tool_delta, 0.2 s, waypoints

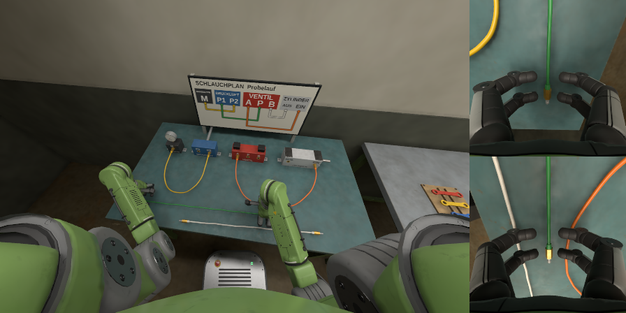R 132 753 213, 0 100 0, 11 0 99, 30, tips 18 -23 130, 18 23 130, -18 23 131, -18 -23 130. L -434 753 280, 0 100 -1, -12 -1 -99, 30, tips 18 23 131, 18 -23 131, -18 -23 131, -18 23 130. Base. Head 0 54. Camera 776, 0 81 59, 100 0 0

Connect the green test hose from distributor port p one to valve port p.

R500500517500500500499t500500500i500501500m500501500r500499500 L500499519500500499501t500500500i500499500m500500500r500500500 B500500500 E500500
